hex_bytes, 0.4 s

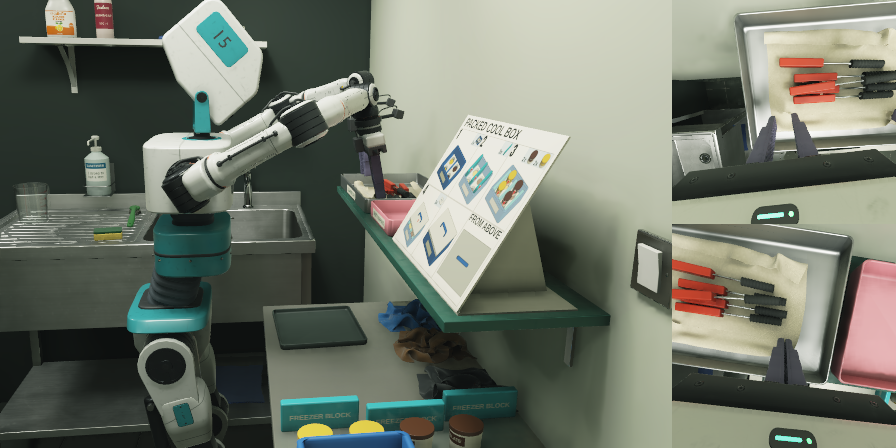R 121 318 1636, 20 98 7, 15 4 -99, 2. L 95 294 1867, 9 100 1, 23 -1 -97, 28. Base. Camera 673, 0 24 97, 100 -1 0

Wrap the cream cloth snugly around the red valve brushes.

7FF80080083C840809FFF88A82377E7797AB52CC78800800800
